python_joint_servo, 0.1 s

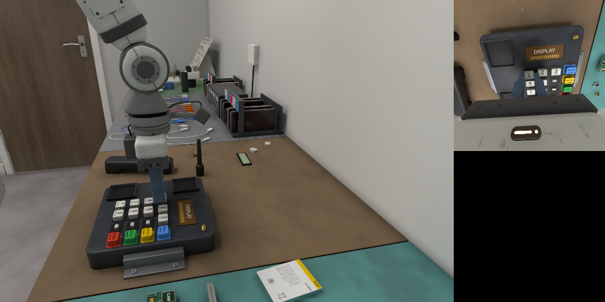R joints 7 25 130 0 24 7, 451 -45 60, 0 0 -100, -23 -97 0, 19. Torso joints 488. Base. Camera 370 -506 339, 39 83 -40, 90 -43 0
arm.servo_j([0.115, 0.439, 2.275, -0.004, 0.423, 0.123])
arm.gripper.move(0.019)
torso.move(0.488)
base.move(0.000, 0.000, 0.000)

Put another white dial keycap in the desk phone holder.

arm.servo_j([0.115, 0.446, 2.277, -0.003, 0.413, 0.123])
arm.gripper.move(0.014)
